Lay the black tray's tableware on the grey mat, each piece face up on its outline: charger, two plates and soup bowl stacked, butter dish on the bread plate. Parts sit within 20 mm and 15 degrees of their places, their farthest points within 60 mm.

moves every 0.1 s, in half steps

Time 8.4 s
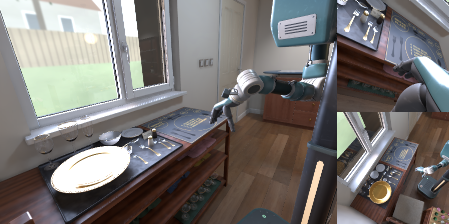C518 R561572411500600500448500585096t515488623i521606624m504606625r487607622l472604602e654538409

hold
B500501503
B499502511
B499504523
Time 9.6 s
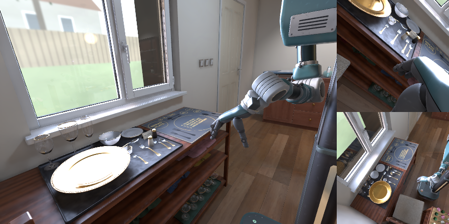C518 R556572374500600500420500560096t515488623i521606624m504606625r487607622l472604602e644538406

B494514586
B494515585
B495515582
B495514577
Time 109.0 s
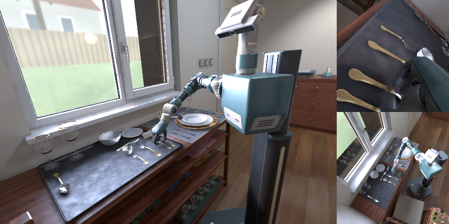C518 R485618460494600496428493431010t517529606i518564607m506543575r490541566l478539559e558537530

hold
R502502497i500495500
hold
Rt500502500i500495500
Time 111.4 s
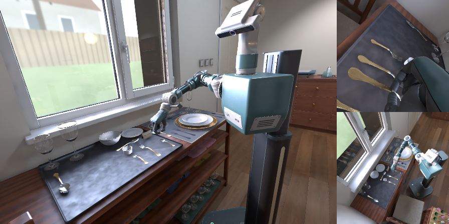C518 R485601460494600496428493431000t518536606i519553608m507544563r490542556l478541551e564533530

R515494510501500498500
R535492527506500495500e541492505
R556490545509500491500e566482500
R576490562511500488500
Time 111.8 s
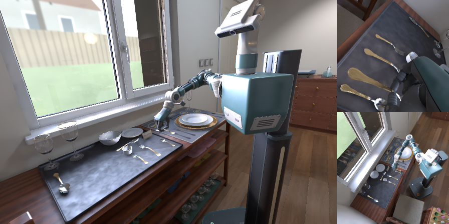C518 R493600467498600499428498431000t518536606i519553608m507544563r490542556l478541551e572531531

R592494578515500486500
R593502579516498484500
R588516573513498485500
R571534558512500487500e558480485
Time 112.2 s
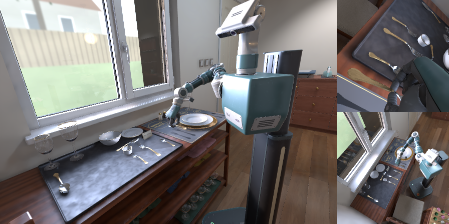C518 R511602483508599509429512431000t518536606i519553608m507544563r490542556l478541551e591523528

R549550542509500491500
R527560524506500495500
R512564511502500497500
R504556501
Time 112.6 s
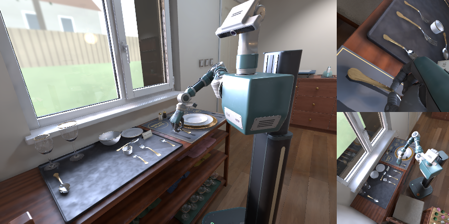C518 R517614488511599512429517431000t518536606i519553608m507544563r490542556l478541551e593522528

R500542497
R500526497
R500514497
R501506498
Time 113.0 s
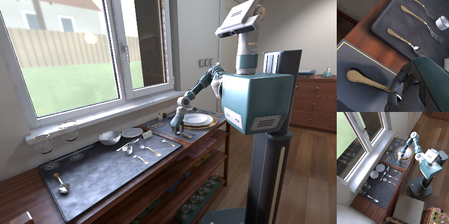C518 R516619488511599512429517431000t518536606i519553608m507544563r490542556l478541551e589523529

hold
R500500497
hold
hold
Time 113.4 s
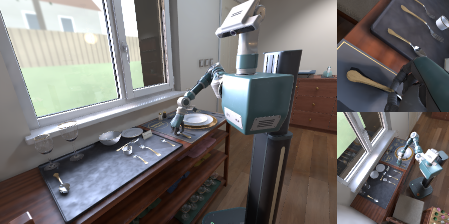C518 R516619488511599512429517431000t518536606i519552608m507544563r490542556l478541551e588523529

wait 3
R500500497
hold
hold
Rt500502499i500498498
Rt499500500i500499500
Rt500499500i500501500
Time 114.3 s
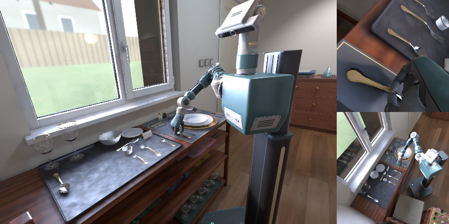C518 R516619488511599512429517431000t517535606i519553608m507544563r490542556l478541551e588523529

Rt500498500i500502500
Rt501498500i500503500
Rt501497501i500503500
Rt500492502i499511500m500499504r500500503l500500502
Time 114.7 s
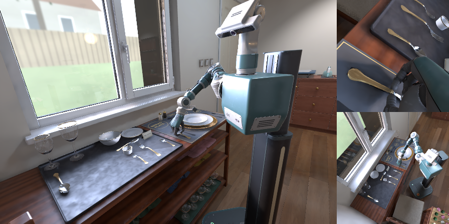C518 R516619488511599512429517431003t518532607i519556608m507544563r490542556l478541551e588523529

Rt500494500m500500506r500499504l500499503
Rt500497499m500500507r500497505l501498506
Rm500500506r500499506
R500494497t500501500m499499505l500500503
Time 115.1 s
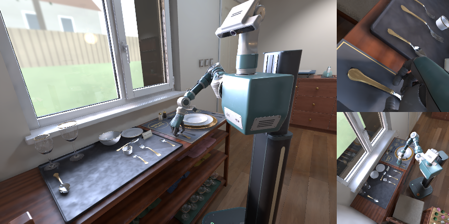C518 R516619488511599512429517431012t518528606i518566608m507544571r490540563l479539557e588523529

R500486497r500501503l500500502
R497472493m500500502r500500502l500500502
R490456486
R473450469499500502500
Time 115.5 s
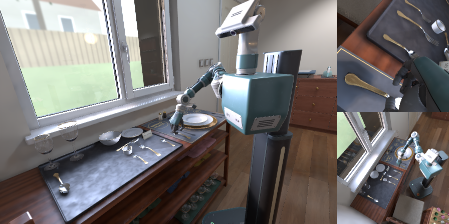C518 R515612486511599512429517431012t518528607i518566608m506543574r491540565l479540559e590522528

R452456446498500503500
R431470424497500505500
R416484408494500505500
R407494397494500505500
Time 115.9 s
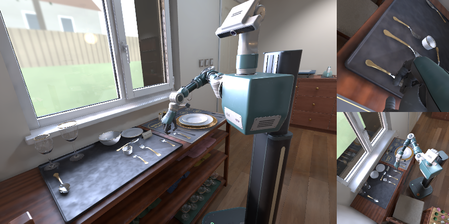C518 R501607471508599509429512431012t518528607i518566608m507544574r491540566l479540559e577528531

R405496393494500505500
R405496393495500507500
R406494394494500508500
R408496395494500508500e374542459
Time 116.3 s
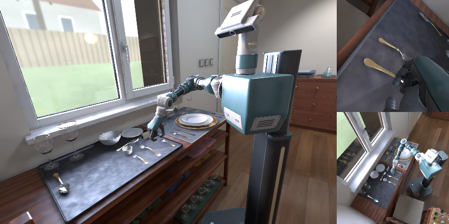C518 R481606449504600505428507431012t518528607i518566608m507544574r491540566l479540559e550540528

R408496395494500508500e380532451
R413494398494500508500
R421496407495502507500
R439496427497502505500
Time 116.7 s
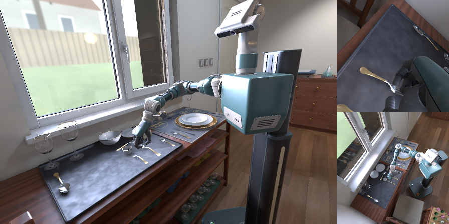C518 R464606430501600501428502431012t518528607i518566608m507544574r491540566l479540559e527546516

R457496450497500505500
R477498471
hold
hold
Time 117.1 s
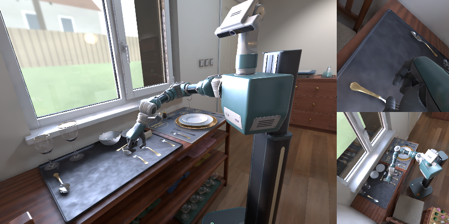C518 R459605425499600500428500431012t518528607i518566608m507544574r491540566l479540559e520548511

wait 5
R503498500
hold
hold
hold
R503512500
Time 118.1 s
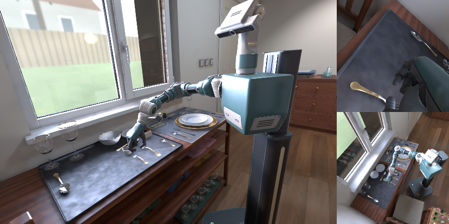C518 R459605425499600500428499431012t518528607i518566608m507544574r491540566l479540559e520548511

R503528500
R503546500
R503550500
R504544498
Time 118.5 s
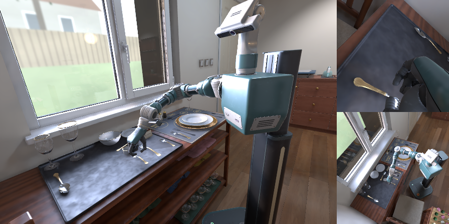C518 R459613425499600500428500431012t518528607i518566608m507544574r491540566l479540559e520551511

R503532500
R501520498
R501514498
hold
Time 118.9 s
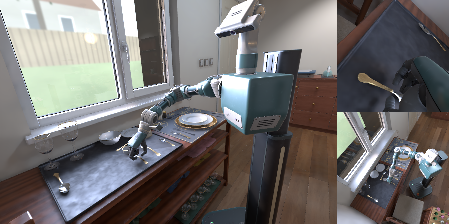C518 R459618425499600500428499431012t518528607i518566608m507544574r491540566l479540559e520553510

hold
hold
R501500498t500503500i500497500
R501502498t500505500i500495500
Ri500495500
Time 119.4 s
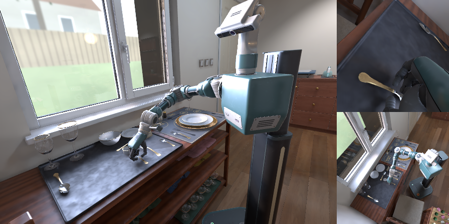C518 R459619425499600500428499431008t518530607i518563608m507544574r491540566l479540559e520554510

Ri501495500
R503500500t500502500i501495500
Ri501495500
R503500500500502500500t500502500i500495500
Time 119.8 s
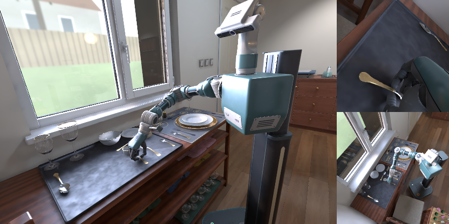C518 R459619425499600500428499431002t518534607i519557608m507544574r491540566l479540559e520554510

Rt500503500i500495500
Rt500503500i500495500
Rt500504499
Rt500500498i500498498
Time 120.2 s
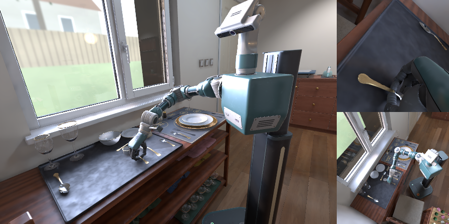C518 R459619425499600500427499431000t518536607i519553609m507544574r491540566l479540559e520554510

R501496498t500502498i501497497m500500497r499500498l500500498
R501490498r500500497
R502482497t501504498i501496498m500500497l501500497
R502468497m500500497r500500497
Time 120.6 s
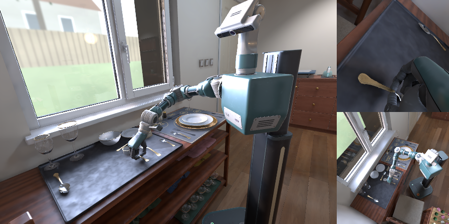C518 R459618425499600500427499431000t517536606i519552607m507544571r490540563l479540557e520553510

R503454500m500500497r500500497l501501498
R503440500t500503499m500500497l500500498e501472508
R503434500m500500497r500501497l500500498e500468507
R501442498
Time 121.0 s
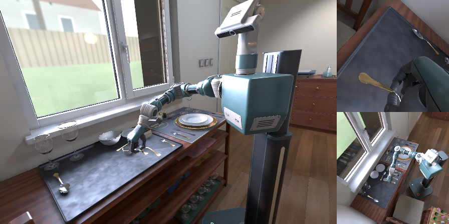C518 R459607425499600500427499431000t518536606i519552608m507544567r490540560l479540554e521548511

R501460498
R502480497m500501499r499501499l500501499
hold
R501498498
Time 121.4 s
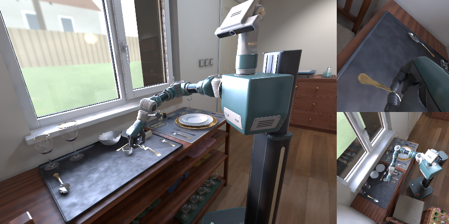C518 R459602425499600500427499431000t517536606i519552608m507544566r490541559l479540553e520547512

hold
hold
R508498513500504500500
R515496530501510498500
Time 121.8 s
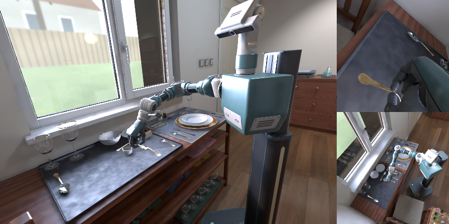C518 R460602427499600500426500432000t517536606i519552608m507545566r490542558l478541553e521546512

R526494560502518497500
R536494584503526495500
R544498610505534493500
R549498624506538492500
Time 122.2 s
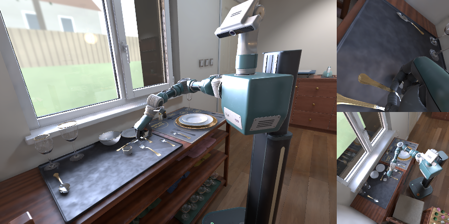C518 R466601442502600502417503445000t517536606i519552608m507545566r490542558l478541553e534543521

R550498629506540492500
R552498630506540492500
R552500630504540491500
R552498630503540492500
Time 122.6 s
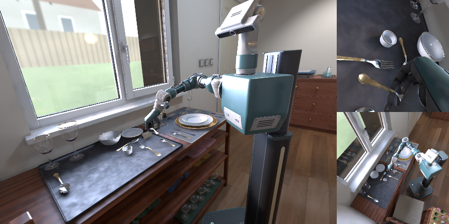C518 R476601469509600503405509470000t517536606i519552608m507545566r490542558l478541553e556537529

R551498632501540491500
R551498632501540491500e599470507
R549500631503540490500
R550500629501540491500
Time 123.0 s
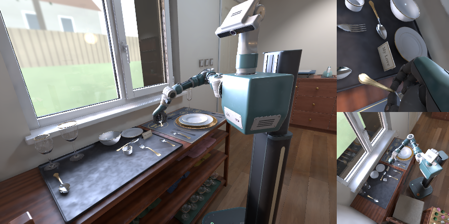C518 R487601498516599500401516501000t517536606i519552608m507545566r490542558l478541553e576530531

R551500632500540490500
R552498633500540490500
R551498632500540490500t501504499e549486490
R551498632499540492500e546492491
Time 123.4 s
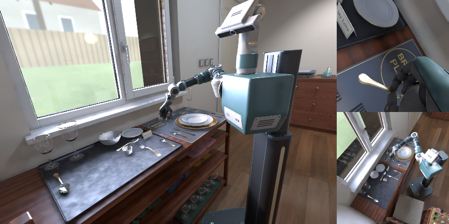C518 R498601525522597493407523528000t518536606i519552608m507545566r490542558l478541553e588525529

R551498632499540492500e533492492
R551498632499540492500e521496495
R551498632497540490500
R551498632496540492500
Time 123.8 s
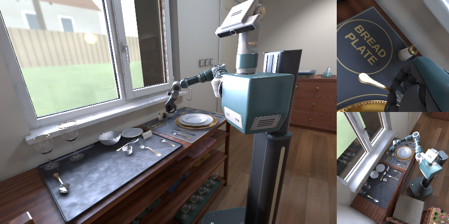C518 R508601552524596484420529552000t518536606i519552608m507545566r490542558l478541553e594524528

R549506624497536493500
R543512612496534495500
R534528586498526496500
R523544561500518497500
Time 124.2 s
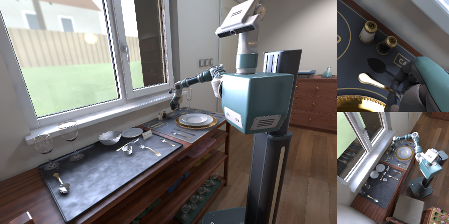C518 R516605572523594476433533567000t518536606i519552608m507545566r490542558l478541553e591525528

R512556528501510498500
R503560510
R501550498
R500538497
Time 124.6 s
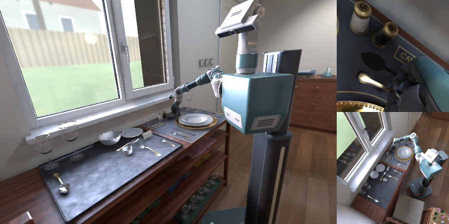C518 R517616575523594475436534569000t518536606i519552608m507545566r490542558l478541553e586527530

R500522497
R500512497
hold
hold
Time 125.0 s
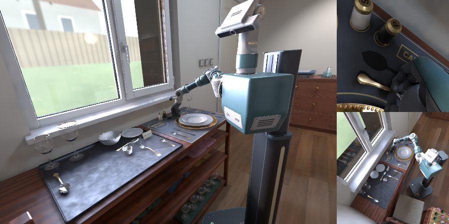C518 R517618575522594475436533569000t518536606i519552608m507545566r490542558l478541553e585528530

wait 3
R501498496
hold
hold
R500498497
hold
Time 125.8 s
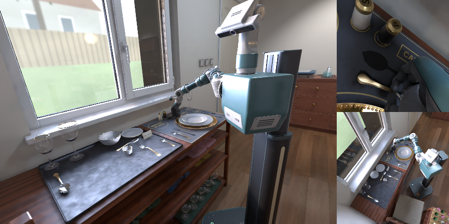C518 R517618575522594476435533569000t518536606i519552608m507545566r490542558l478541553e585528530

hold
Rt501502499i500498499
Rt499500500i500499500
Rt500499500i500501500
Rt500498500i500502500
